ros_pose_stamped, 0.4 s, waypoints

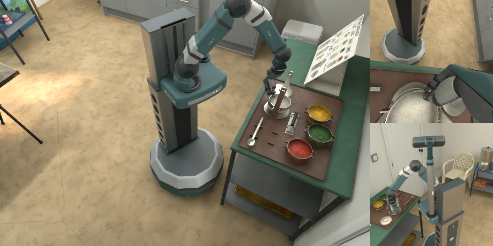R 293 377 868, 59 -10 -80, -79 11 -60, 2, tips 15 38 124, 22 53 125, 3 55 125. Base. Camera 844 -477 1841, -53 30 -79, 54 84 -4
pose: {position: {x: 0.2933, y: 0.3769, z: 0.8683}, orientation: {x: -0.621, y: 0.718, z: -0.243, w: 0.201}}
gripper: {position: 0.0015}
thumb: {thumb_x: 0.0154, thumb_y: 0.0379, thumb_z: 0.1243}
index: {index_x: 0.0218, index_y: 0.0535, index_z: 0.1255}
middle: {middle_x: 0.0034, middle_y: 0.0555, middle_z: 0.1254}
base: {forward: 0.0000, left: 0.0000, turn_left: 0.000}

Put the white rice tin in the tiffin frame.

pose: {position: {x: 0.2927, y: 0.3773, z: 0.8603}, orientation: {x: -0.621, y: 0.717, z: -0.242, w: 0.202}}
gripper: {position: 0.0000}
thumb: {thumb_x: 0.0173, thumb_y: 0.0501, thumb_z: 0.1203}
index: {index_x: 0.0198, index_y: 0.0434, index_z: 0.1205}
middle: {middle_x: 0.0044, middle_y: 0.0504, middle_z: 0.1234}
